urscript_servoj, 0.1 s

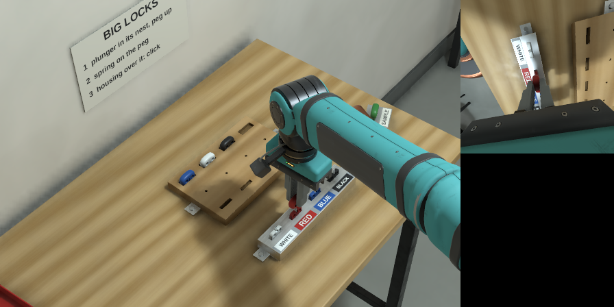R joints -1 -7 116 0 71 67, 566 6 73, 0 0 -100, 92 40 0, 12. Camera -210 479 1141, 63 -28 -72, -43 -90 -3
servoj([-0.0111, -0.1246, 2.0294, 0.0009, 1.2372, 1.1680])
rq_move(228)

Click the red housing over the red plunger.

servoj([-0.0126, -0.1231, 2.0339, 0.0009, 1.2307, 1.1694])
rq_move(255)
